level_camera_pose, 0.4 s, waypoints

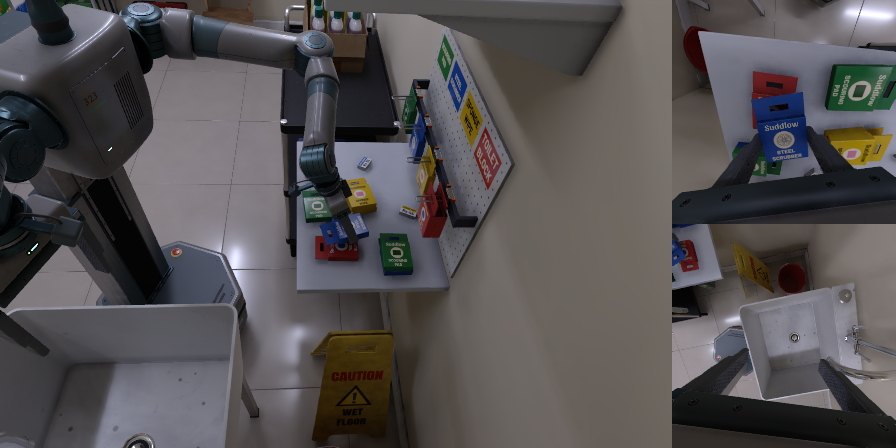R -349 568 286, 0 100 0, -29 0 -96, 128. L 94 904 715, 36 93 0, -28 11 95, 78. Base. Camera 974, 5 78 62, 100 -7 0
R413642321500600500471500404128 L524726429536593500472511595078 B500500500

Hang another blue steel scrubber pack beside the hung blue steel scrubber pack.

L531718444556583502430546555075
